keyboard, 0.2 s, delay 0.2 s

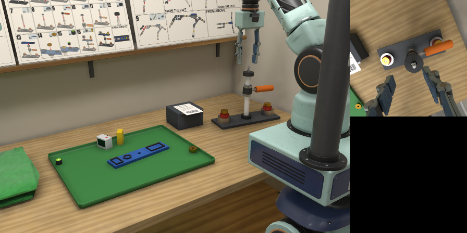R 278 296 1368, -1 100 1, 95 0 32, 56. Base. Camera 568, -1 36 93, 100 2 0

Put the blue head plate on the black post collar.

> a28 f10 s34 e6
